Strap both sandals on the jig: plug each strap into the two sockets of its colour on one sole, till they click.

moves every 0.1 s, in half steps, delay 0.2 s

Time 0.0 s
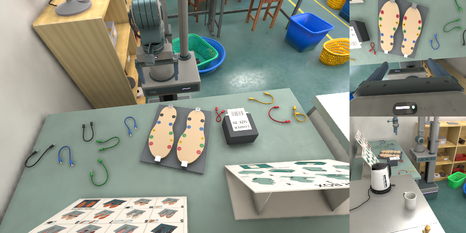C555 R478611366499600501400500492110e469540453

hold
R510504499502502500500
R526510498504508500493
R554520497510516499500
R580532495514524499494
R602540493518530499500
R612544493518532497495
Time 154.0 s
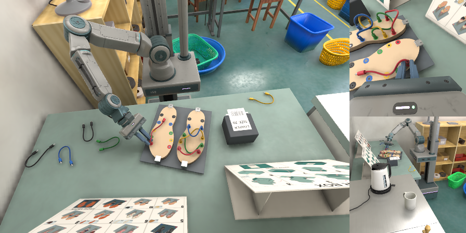C555 R461671333559570461446499416010e390590426

hold
hold
hold
R500500500500500500500
hold
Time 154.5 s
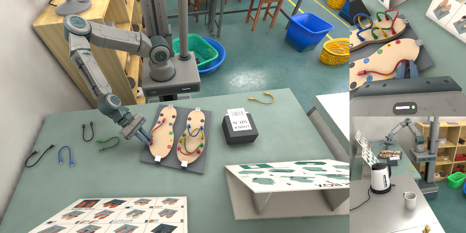C555 R461671333559572463446500416010e391589426

hold
hold
R500500498500500500512
hold
hold
hold
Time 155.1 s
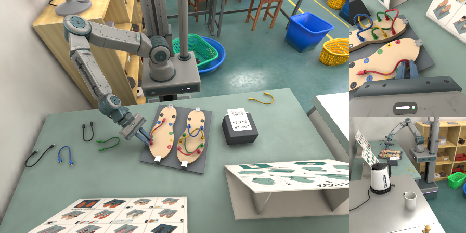C555 R461671333559572463446500416010e391589426

hold
R496496502500500502500
R492490505502502504500
R489478511502504506500
R489470515505508510503
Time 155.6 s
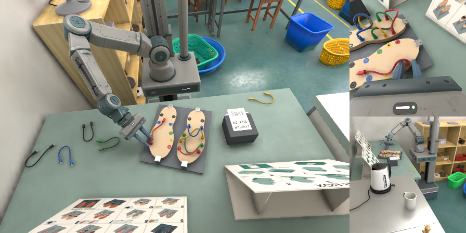C555 R460670333558572463446500416022e391589426

R495470520511516517503
R508478524520526525504
R518488527528532530500
R520492529532536532500
R520494529534538532500
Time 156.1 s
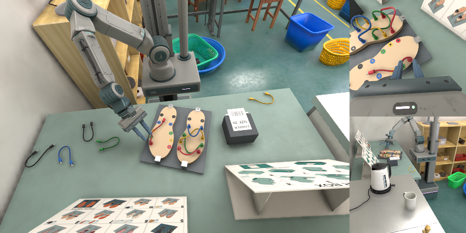C555 R459664338542583463435500424026e404572429

R520492529536538530504
R520492527540538527500
R518492527542538525500e566490464
R520492527543538521500e521512455
R518492529543538519503e487528447
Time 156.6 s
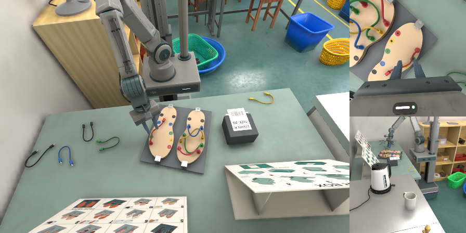C555 R464662345509598484414500449030e439551423

R518492529545538517500e476538437
R518494527545538513500e472544432
R518494527547540509500e467552430
R516492529547540507504e470554434
R516492529548538505500e466562438
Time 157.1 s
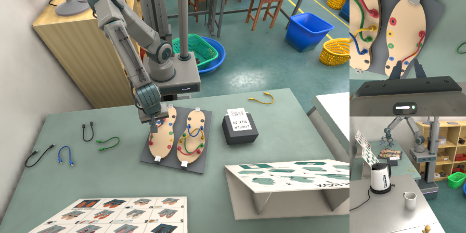C555 R469660351495598521402499480033e439557410

R518494527548538501500e468562442
R514502523548538497500
R511510521548538493500e461568450
R507518518546538491500e451578457
R503524514543536489500
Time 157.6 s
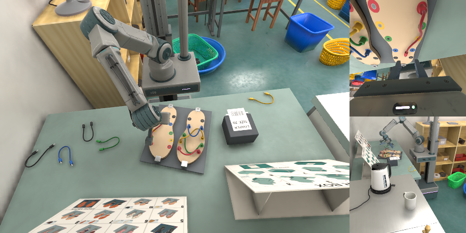C555 R473659358507581558401498514037e431572395

R503522510533530490500
R504516506523520490500
R502510504514512495500
hold
hold
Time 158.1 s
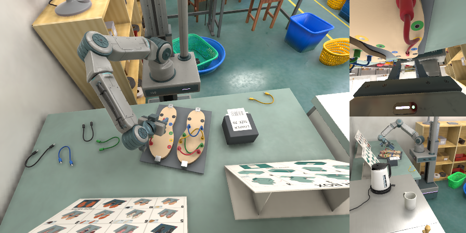C555 R474664361529560575407499537037e422587387

hold
hold
R500500500498500498493
R500504502498500496500
R500508502500500496500
R500510502
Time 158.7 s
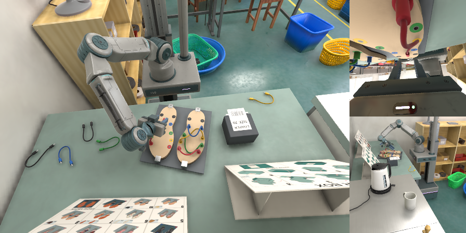C555 R474664361530559575408498539030e421588387

R500510502500500498496
R500508504
R500510504
R500510502502500500500
R500510502
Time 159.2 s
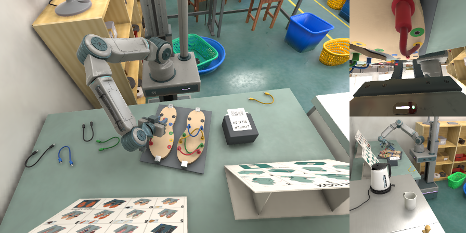C555 R474666362532558575408501539026e420590386

R502510502
R502510504
R502508504
R500508504
R500508504
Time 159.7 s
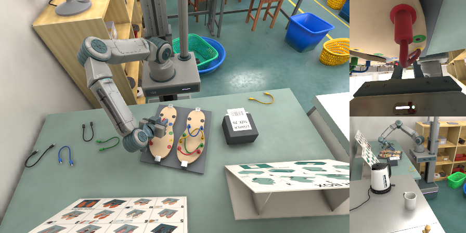C555 R474669362532557575408501539026e420591386

R500510504e488514499
R502508504e482520499
R500500500e500500500
hold
hold
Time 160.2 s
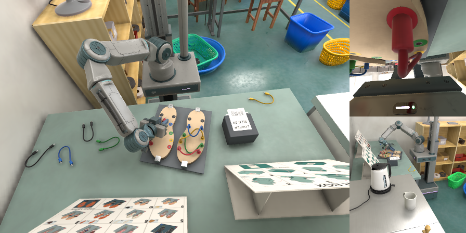C555 R475670363532557576408500539026e418594385

hold
hold
hold
R500500500500500500474
hold
hold
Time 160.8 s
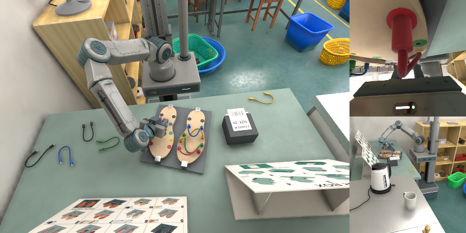C555 R475670363532557575408501539026e419593385

hold
hold
hold
R498492496
R497482490
R497474480492500505500
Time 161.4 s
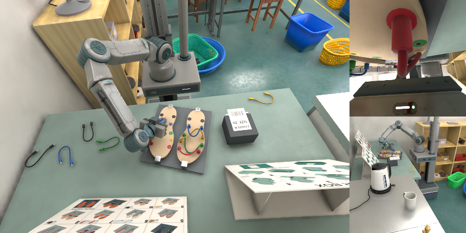C555 R474670363532557575408500539008e419593385

R498472474483498509500
R502476468467496514500
R506484464455494517500
R510490461447494519500
R512494461445494522500
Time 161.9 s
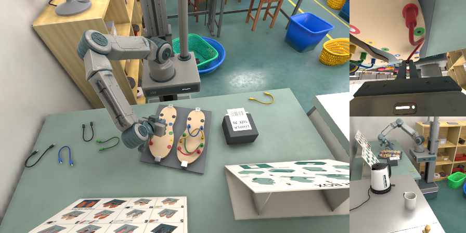C555 R474665357526570566407500537008e421587388

R511494459445494520500
R511494459445494520500e541432547
R509494459445494518500e545434551
R512494461443494518500e547436551
R510494461443496518500e549442551
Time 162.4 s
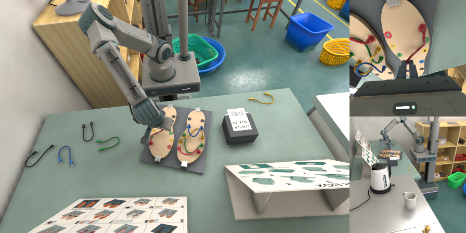C555 R477663347509596527405500531008e430570398

R509494459443496518500e555446549
R509496459443494518500e557456544
R511494459443494516500e552464537
R510496461445494514500e546474529
R510498463449494513500e541482515
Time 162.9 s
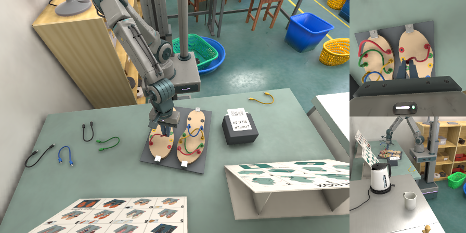C555 R479662337494597478404500526008e443556410

R508506471459496511500e526494498
R507512480468498508500e507504484
R503516488482498503500e491512479
R502514494e485514481
R500508498498500500500
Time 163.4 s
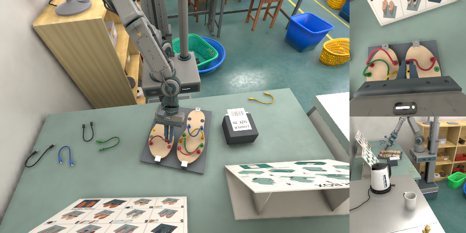C555 R481663329487583445403500523008e450553412

hold
hold
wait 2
R500500500500500500514
hold
hold
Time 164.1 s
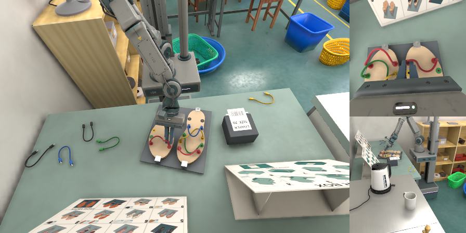C555 R481665329487582444403500522008e448555409

hold
R500496502
R502488504e495496510
R501476508502500500500e489494519
R495466510506500498500e480492527
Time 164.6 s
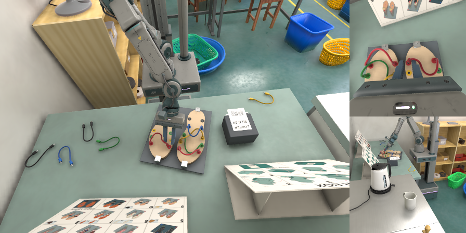C555 R481665329487582444403500522022e448554410

R484462507516500497505e468496528
R474464500528500494500e451510513
R463470490540500491504e429530491
R455472485547500489500
R451476485551500487504
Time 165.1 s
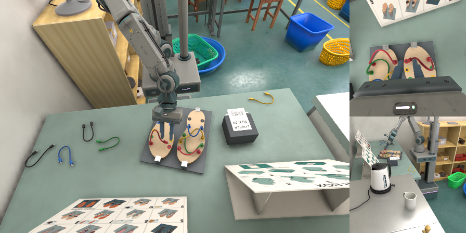C555 R479657331489587452403500523027e442554415

R451476485553498487500
R453478485551498487504
R455480485549498489500
R461484488544500491500
R471486492532500494500
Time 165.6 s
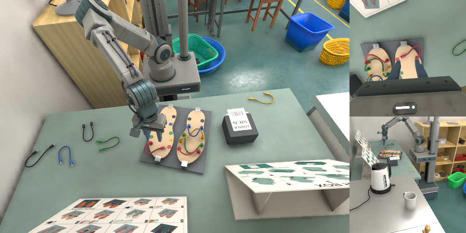C555 R467650327499600493403501523039e425568404

R484492495518500497500
R492496499
hold
hold
R500500500500500500500
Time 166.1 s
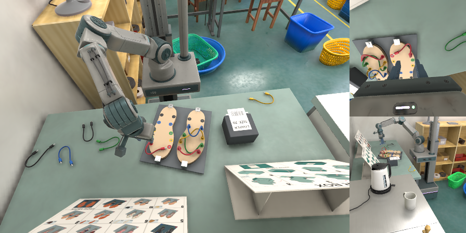C555 R461648325504598517403500522039e423577395

hold
hold
hold
R504502500504506500500
R506506500510514497500
